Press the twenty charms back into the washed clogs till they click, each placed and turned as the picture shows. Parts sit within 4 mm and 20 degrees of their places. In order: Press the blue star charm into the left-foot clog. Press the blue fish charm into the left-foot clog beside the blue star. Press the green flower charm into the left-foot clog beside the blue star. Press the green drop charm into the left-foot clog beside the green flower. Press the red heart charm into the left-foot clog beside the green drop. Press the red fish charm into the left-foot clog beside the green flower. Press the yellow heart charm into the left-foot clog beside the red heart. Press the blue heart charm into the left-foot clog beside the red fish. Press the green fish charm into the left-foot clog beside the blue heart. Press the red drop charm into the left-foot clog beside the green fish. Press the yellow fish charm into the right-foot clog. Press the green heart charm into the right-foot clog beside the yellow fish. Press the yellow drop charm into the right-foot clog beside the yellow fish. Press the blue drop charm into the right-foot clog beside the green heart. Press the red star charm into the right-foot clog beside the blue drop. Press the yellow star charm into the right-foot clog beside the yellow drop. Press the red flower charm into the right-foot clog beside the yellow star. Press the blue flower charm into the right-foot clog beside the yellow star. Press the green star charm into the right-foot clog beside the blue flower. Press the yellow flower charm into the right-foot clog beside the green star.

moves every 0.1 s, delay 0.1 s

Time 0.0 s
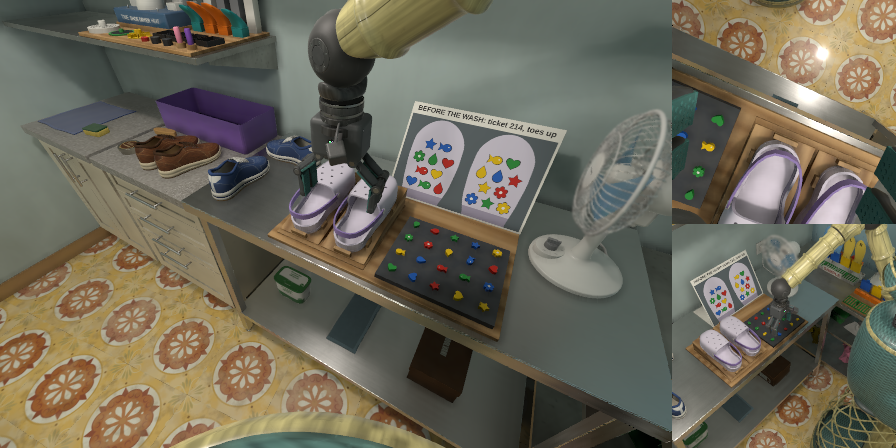C543 R502579356500600500408500540112e572466277

hold
B500500502
B500500508
B500500517
B500500526
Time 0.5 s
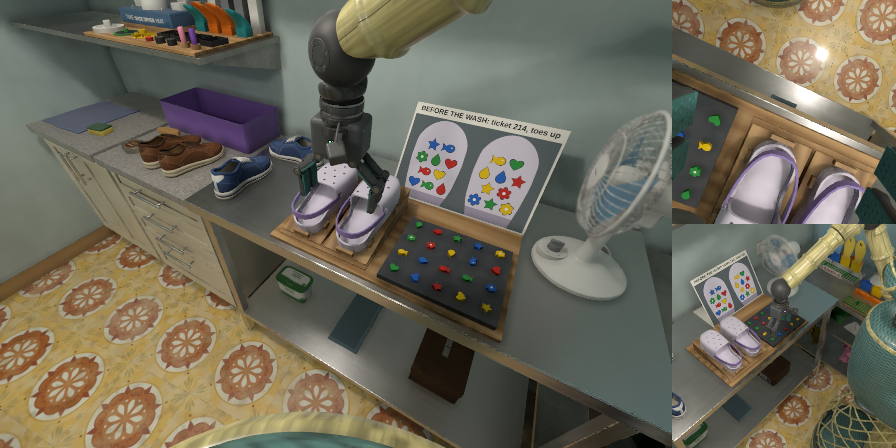C543 R502579356500600500408500540112e572466277

R498500500 B500500534
B500500541
R499500500 B500500548
B500500555
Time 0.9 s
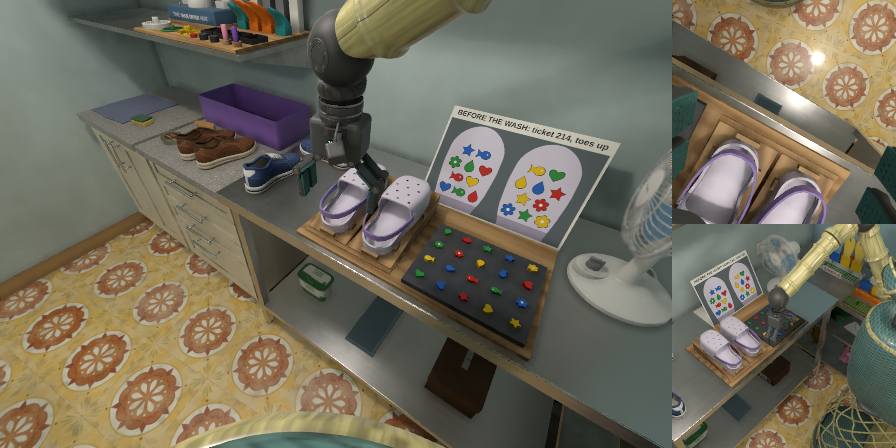C543 R502579356500600500408500540112e572466277

B500500561
R499500500 B500500567
B500500572
B500500576
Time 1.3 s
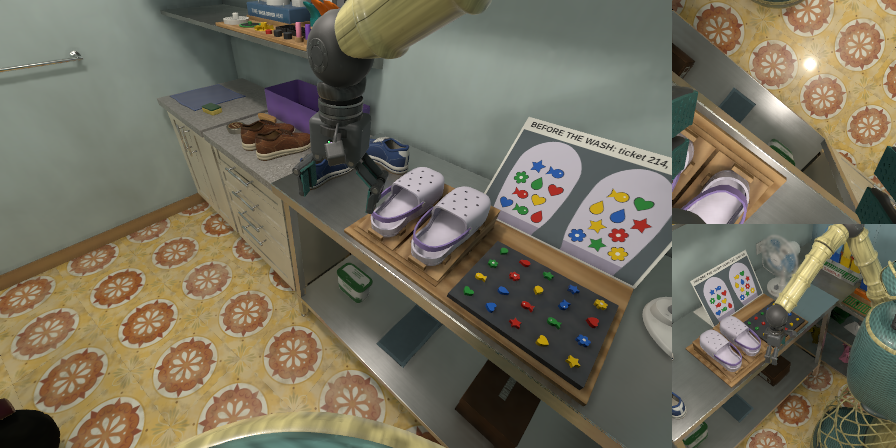C543 R502579356500600500408500540112e573466274

R499500500 B500500578
B500500580
B500500581
B500500582
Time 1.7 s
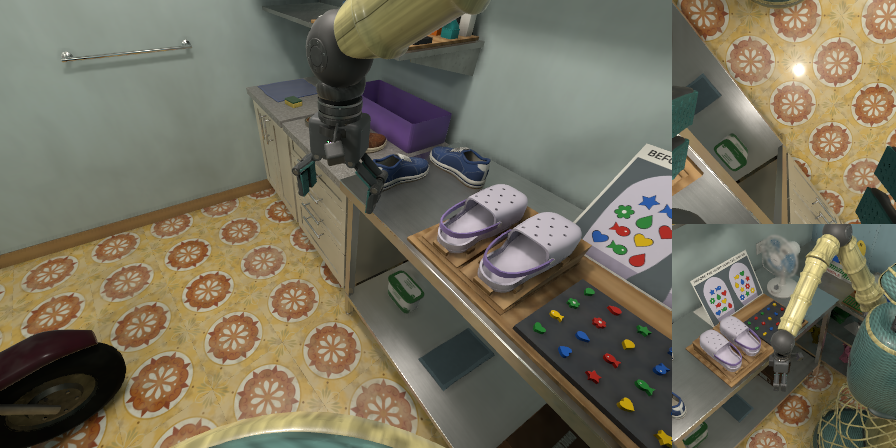C543 R502580356500600500408500540112e572466277

B500500582
B500500581
B500500579
B500500575
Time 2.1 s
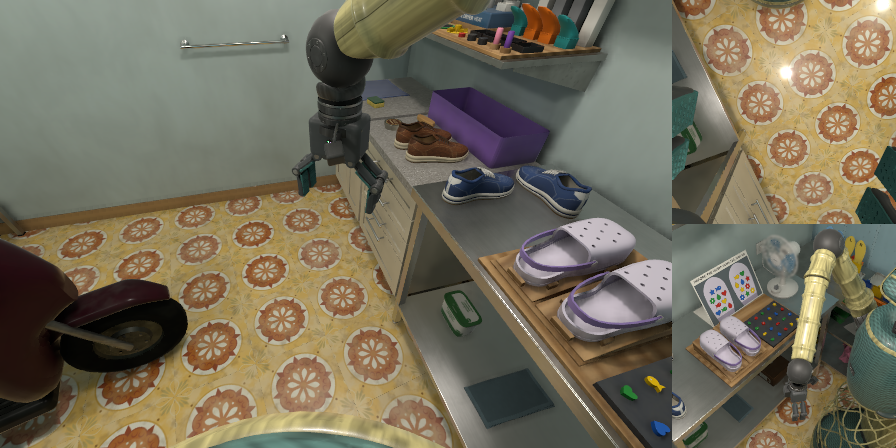C543 R502580356500600500408500540112e572466277

B500500571
B500500567
B500500561
B500500555
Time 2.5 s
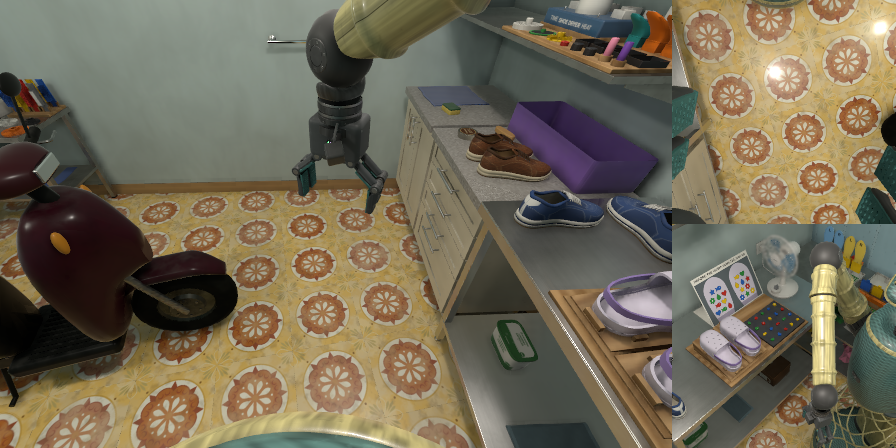C543 R502580356500600500408500540112e573466275

B500500548
R501499500 B500500541
B500500533
B500500525
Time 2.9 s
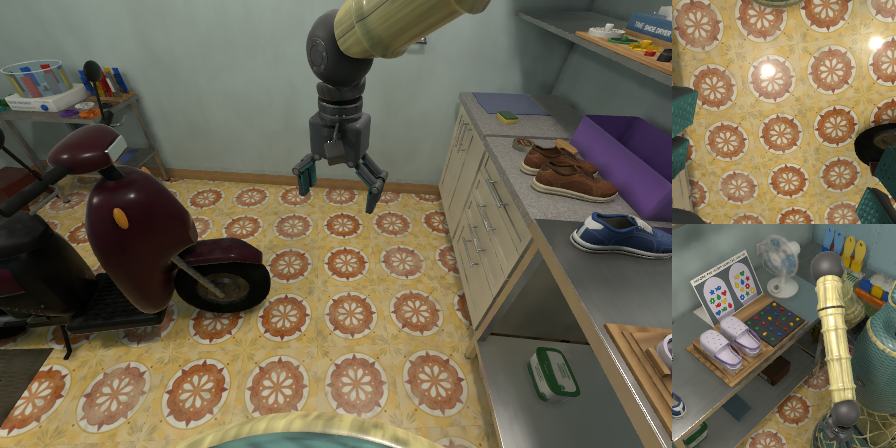C543 R502579356500600500408500540112e573466276

B500500517
R501500499 B500500509
B503500502
R501500500 B512500500
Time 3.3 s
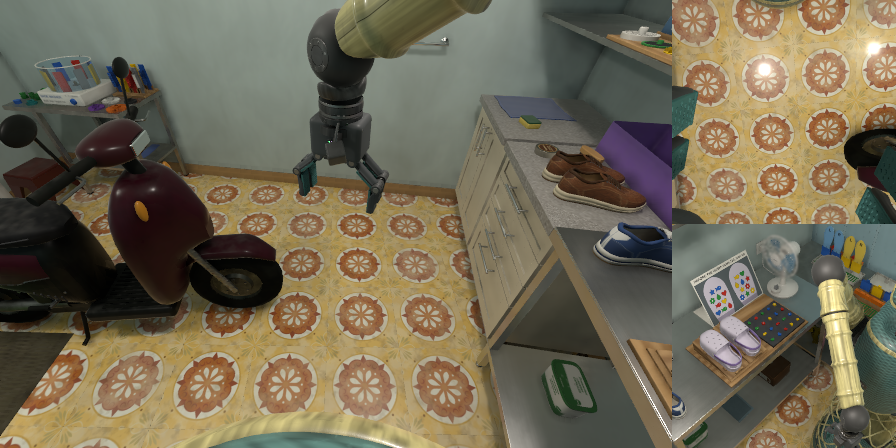C543 R502579356500600500408500540112e572466277

B524500499
B535500499
B545500499
B552500500
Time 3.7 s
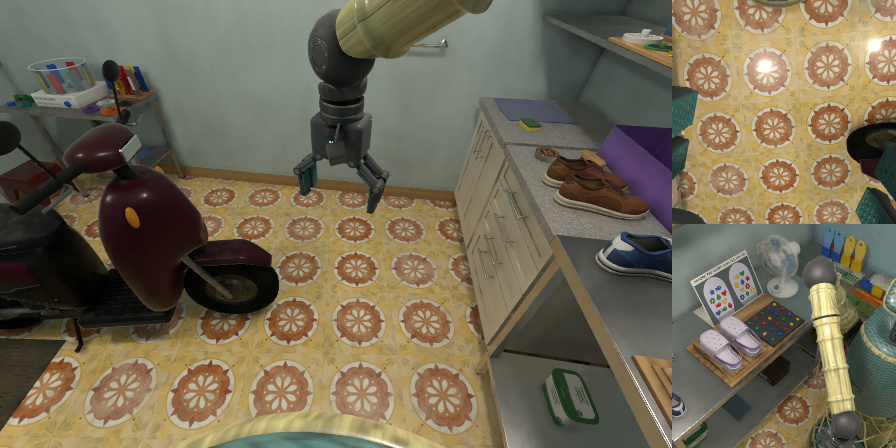C543 R502579356500600500408500540112e571466274

B559500500
B563500500
B564500499
B564500499
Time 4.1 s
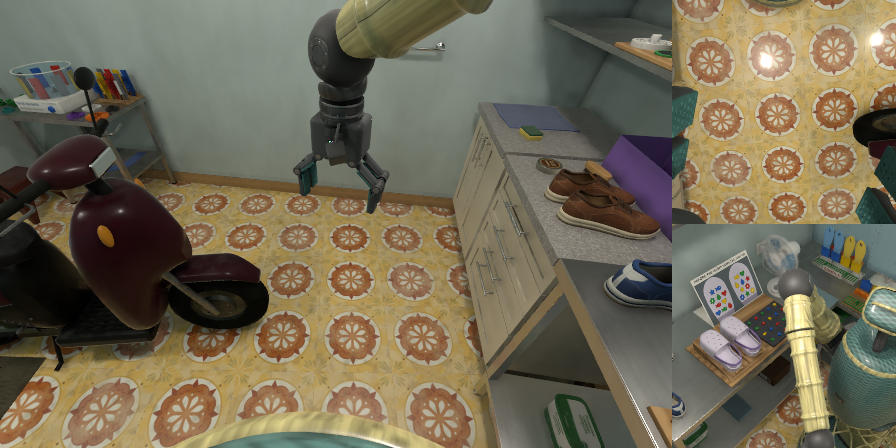C543 R502580356500600500408500540112e572466276

B561500500
B556500500
B548500500
B539500500
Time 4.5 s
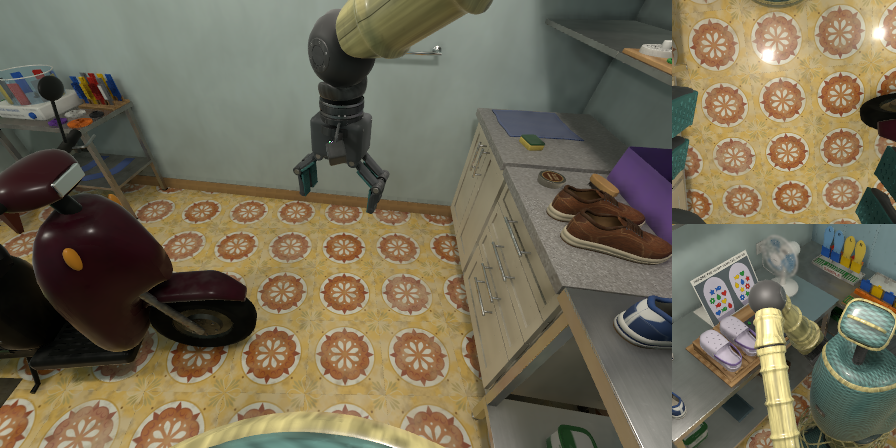C543 R502580356500600500408500540112e571466274

B528500500
B516500500
B506500499
B501500495
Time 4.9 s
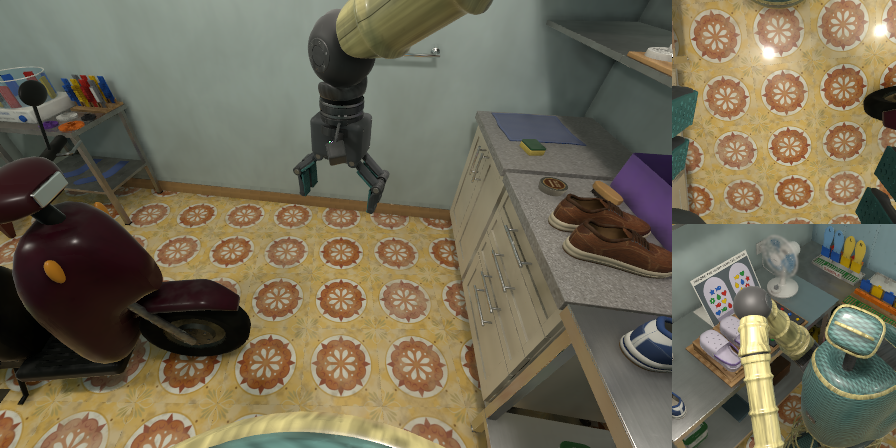C543 R502580356500600500408500540112e572466276

B499500488
B499500481
B500500475
R501500499 B500500469
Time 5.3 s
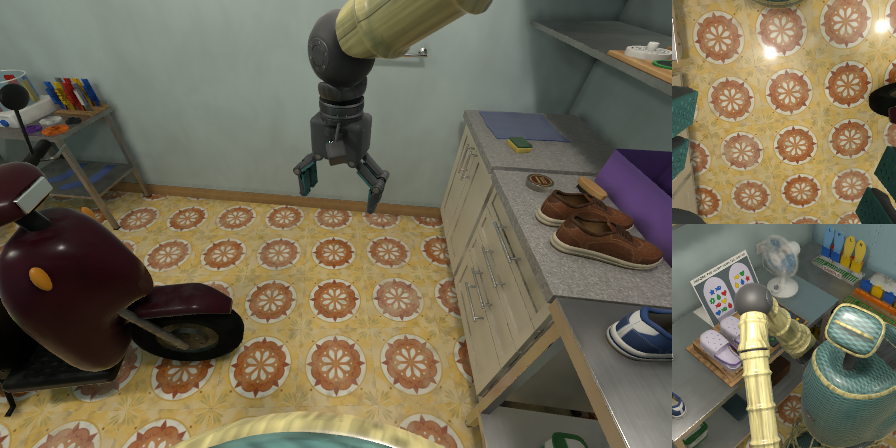C543 R502579356500600500408500540112e572466277

B499500462
B499500455
B500500449
R501500500 B500500445
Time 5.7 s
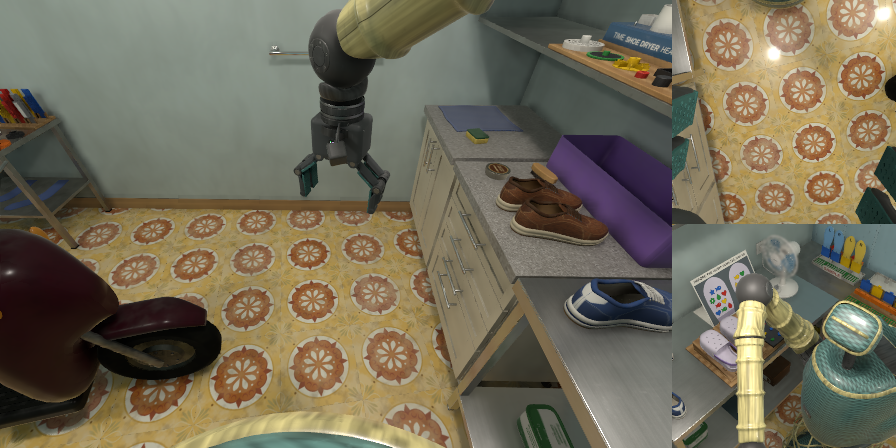C543 R502579356500600500408500540112e571466278

R501500501 B500500440
B500500435
B500500431
B500500427
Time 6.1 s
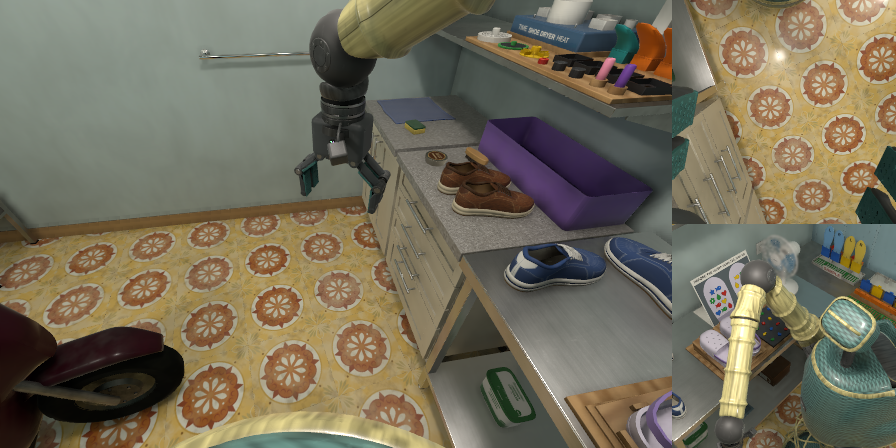C543 R503579356500600500408500540112e572466276

B500500423
B500500421
B500500419
B500500418
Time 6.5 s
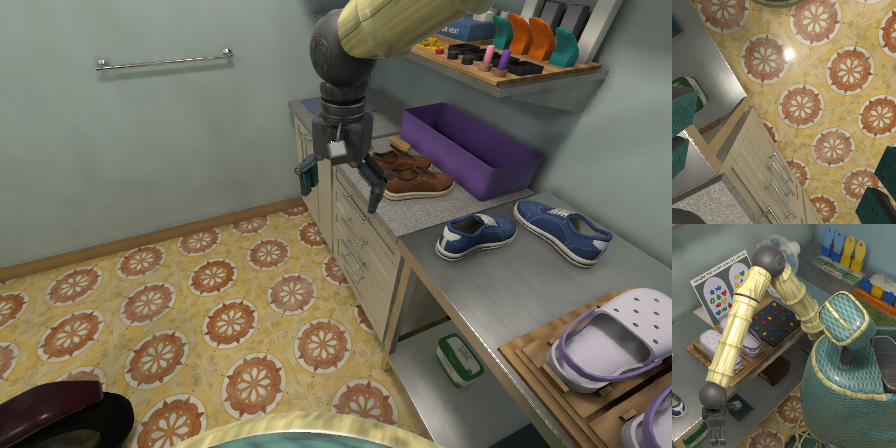C543 R503579356500600500408500540112e572466276

R500500500 B500500416
B500500416
B500500416
B500500416
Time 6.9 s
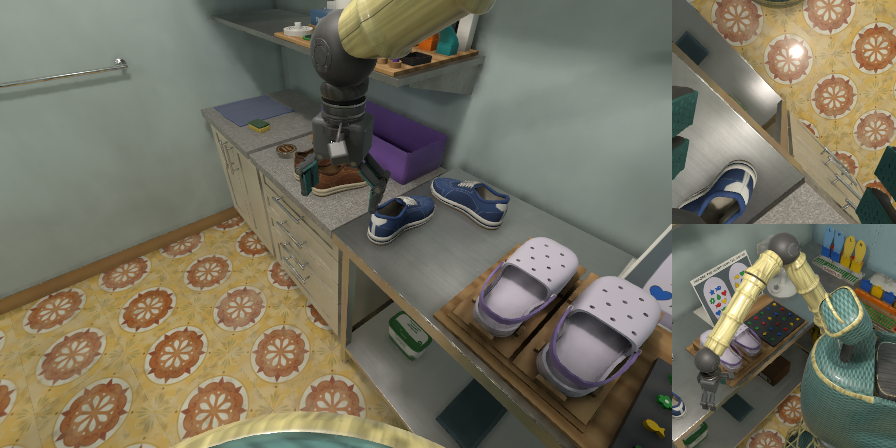C543 R503580356500600500408500540112e571466279

B500500418
B500500420
B500500422
B500500425
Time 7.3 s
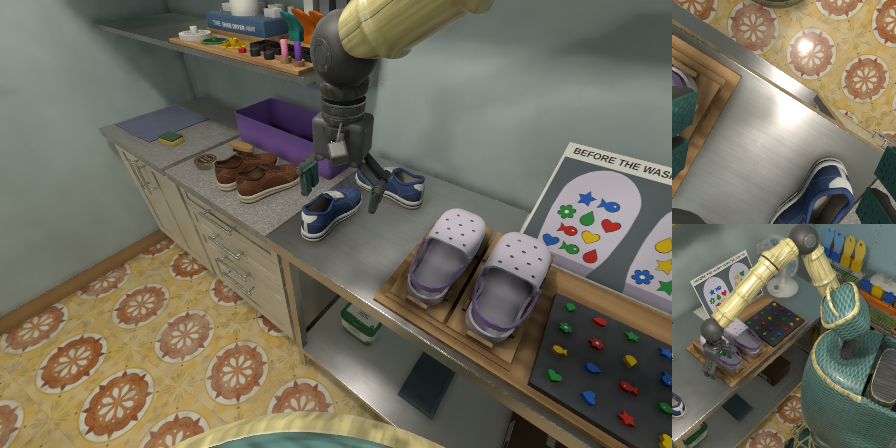C543 R503580356500600500408500540112e573466276

B500500428
B500500433
B500500437
B500500441
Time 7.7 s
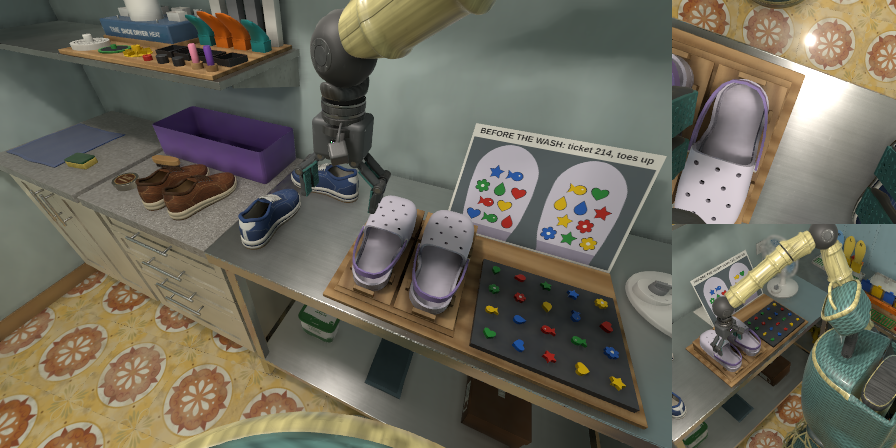C543 R503580356500600500408500540112e571466278

B500500446
B500500452
R498500500 B500500457
B500500464
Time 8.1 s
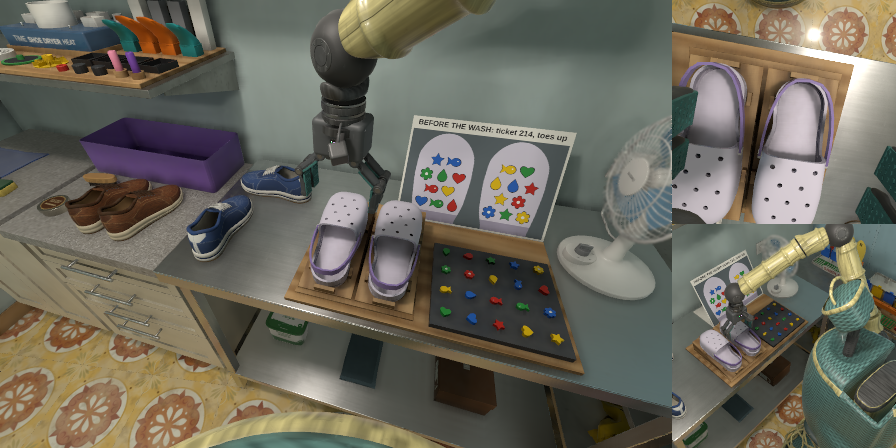C543 R502580356500600500408500540112e572466277

B500500470
B500500477
B500500484
R499500500 B500500490
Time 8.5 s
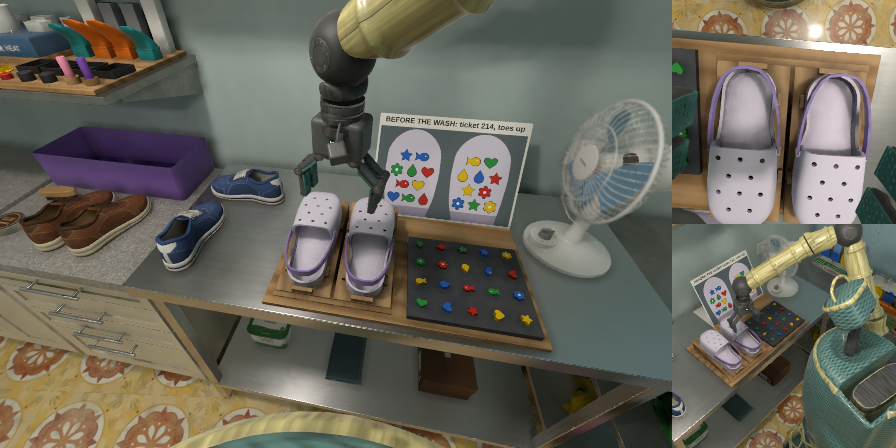C543 R502579356500600500408500540112e572466277

hold
hold
hold
hold
R512501497
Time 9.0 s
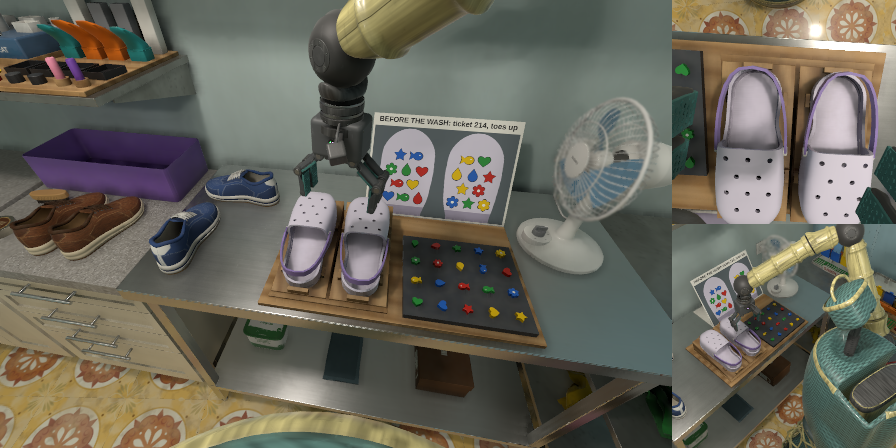C543 R502580356500600500408500540112e572466276

R526503494
R542504491e531499486
R554506489e539500482
R558507487e541501480
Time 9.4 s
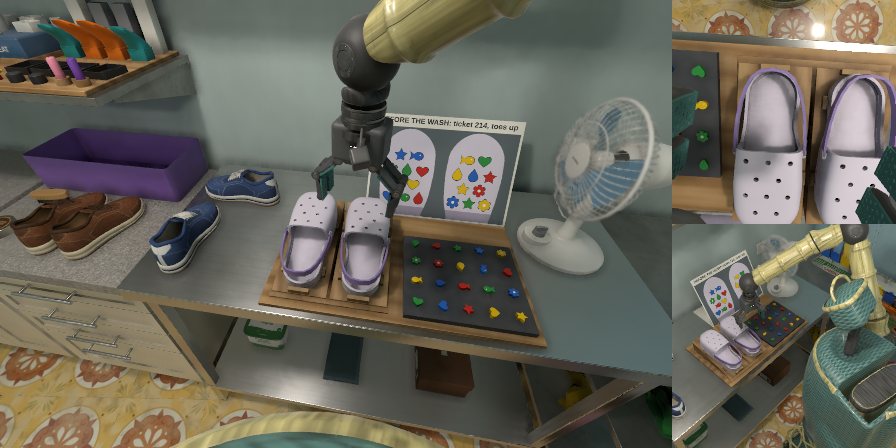C543 R516581353500600500408500540112e584466271

R557507487e540502478
R557506488e539503477
R557506488e538505476
R557506488e536506476
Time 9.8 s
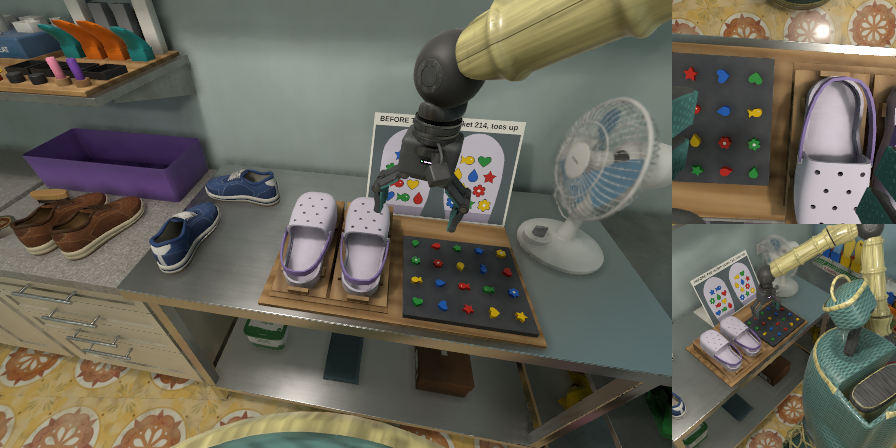C543 R541584348499600500408499540112e602467261

R557506488e535507475
R553505488e532507476
R547505489e528507478
R536504493e520506484
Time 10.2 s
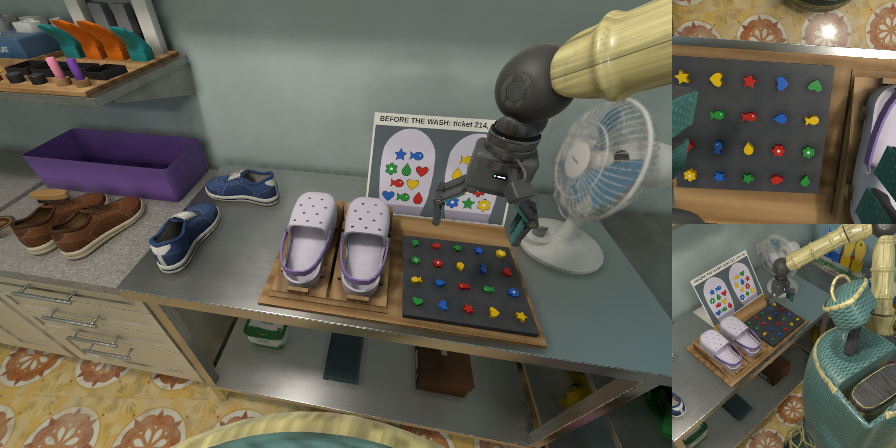C543 R565587342499600500408499540112e617471250

R525503495e512504489
R513501498e505502494
Re501500499
hold
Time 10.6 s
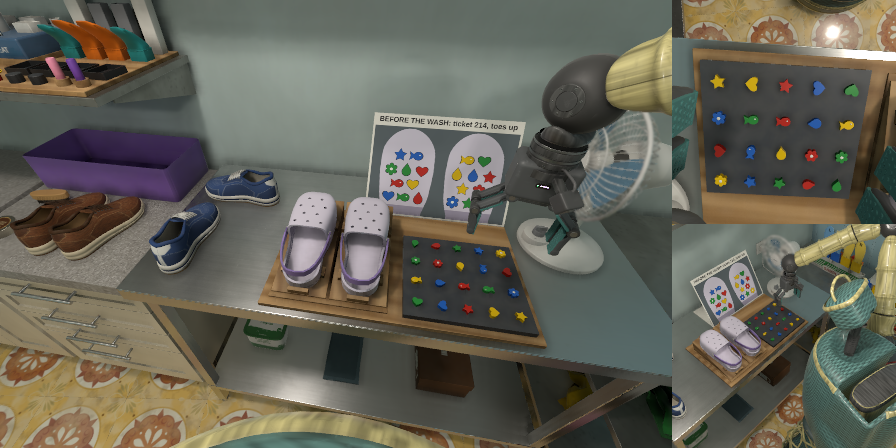C543 R574588340499600500408499540112e621472247

R499500500
hold
hold
R503507509500498500460
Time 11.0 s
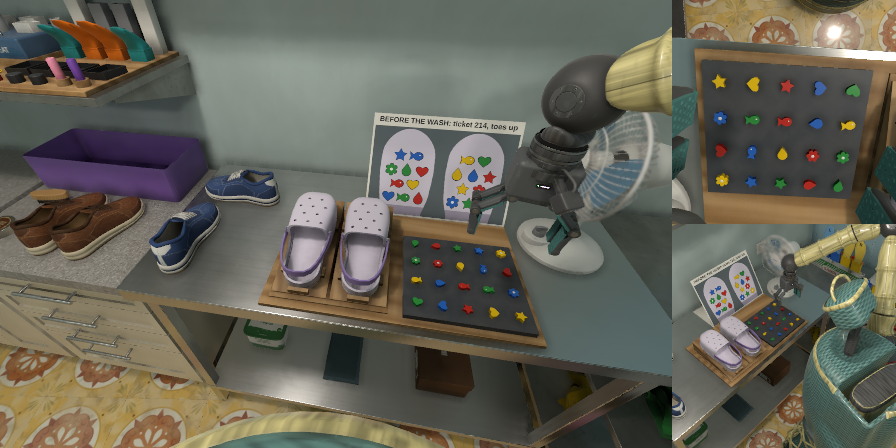C543 R574588340500600500408500540112e621472247

R507517519500496500460
R513527530500495500460
R517532538500493500460e508523538
R518534541500492500460e509528541
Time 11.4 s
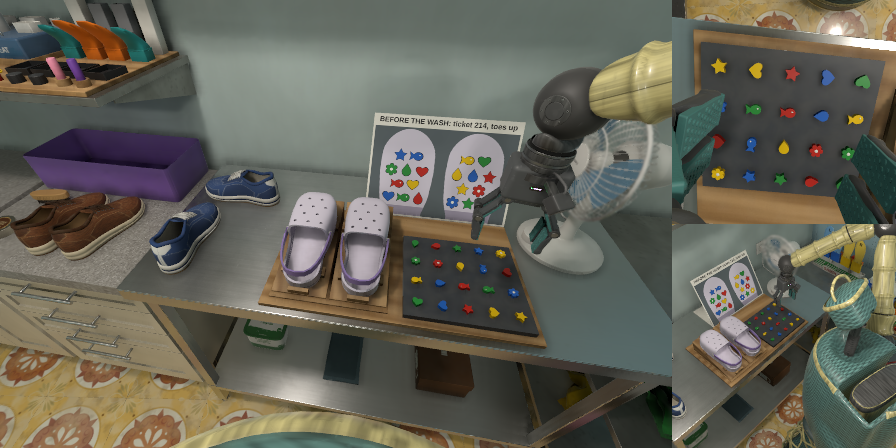C543 R579597350500600500406500534064e623479260

R518533542501492500475e507528539
R518533542501492499500e506529538
R517534541501493499500e506531537
R517536540501493500500
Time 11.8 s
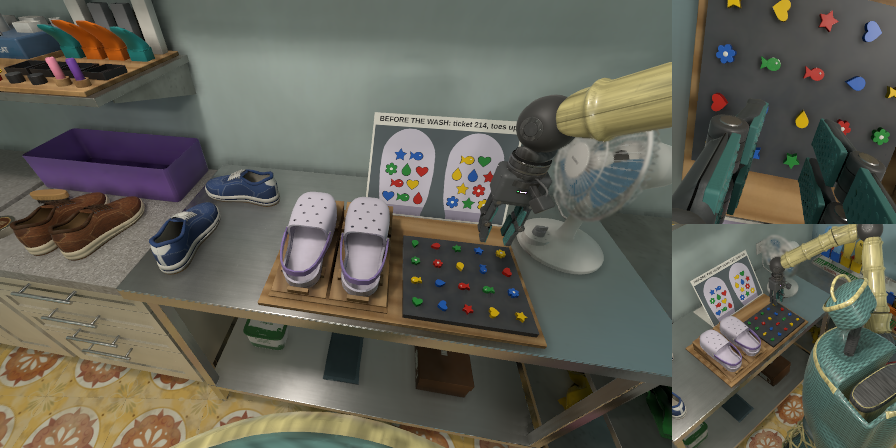C543 R587611368500600499403500523035e626492277

R517537539501492500500
R514537533501492500500
R511535525501494500500e503529525
R506530515501495499500e503523518
